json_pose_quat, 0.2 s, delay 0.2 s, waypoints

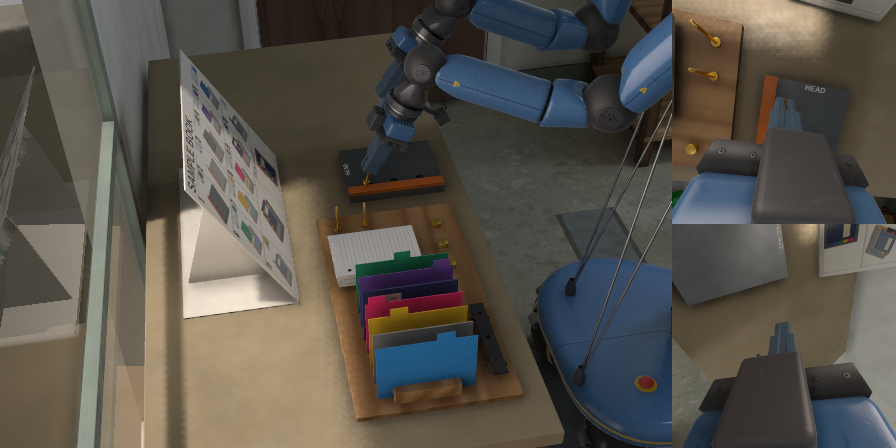R 604 -162 109, 64 6 -77, 77 1 64, 0. L 659 9 58, 45 -1 -89, 0 -100 1, 3. Base. Camera 877 1413 1109, -8 -76 -64, -99 14 -5
{"right": {"position": [0.604, -0.162, 0.109], "rotation": [0.222, 0.655, 0.673, 0.261], "gripper": 0.000}, "left": {"position": [0.659, 0.009, 0.058], "rotation": [0.003, 0.973, 0.000, 0.232], "gripper": 0.003}, "base": [0.000, 0.000, 0.000]}

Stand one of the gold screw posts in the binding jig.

{"right": {"position": [0.604, -0.162, 0.110]}, "left": {"position": [0.658, 0.009, 0.055], "rotation": [0.002, 0.979, 0.000, 0.204], "gripper": 0.000}}
